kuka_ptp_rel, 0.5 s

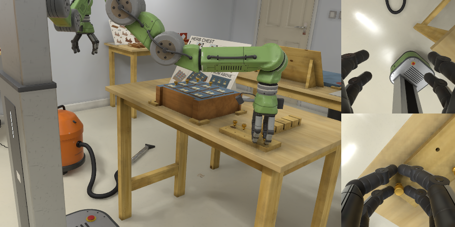R joints 47 22 15 57 142 115 51, 425 -563 38, 0 0 -100, 71 70 0, 0, tips 18 -8 147, 18 7 147, -18 16 147, -18 -14 147. L joints 52 -20 75 57 122 146 -161, 325 512 176, 0 0 -100, 64 -77 0, 83, tips 18 49 146, 18 -50 146, -18 -49 147, -18 50 147. Torso joints 807. Base. Camera -399 -1126 435, 59 74 -32, 79 -62 4

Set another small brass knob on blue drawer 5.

R: PTP_REL {A1 -0.08, A2 -1.20, A3 2.13, A4 1.50, A5 -1.96, A6 3.58, A7 -1.87}
R: SET_thumb({thumb_x 0.0, thumb_y 0.7, thumb_z -1.5})
R: SET_index({index_x 0.0, index_y -2.1, index_z -2.1})
R: SET_middle({middle_x 0.0, middle_y -5.8, middle_z -1.7})
R: SET_ring({ring_x 0.0, ring_y 6.7, ring_z -1.5})
L: GRIP(83.7)
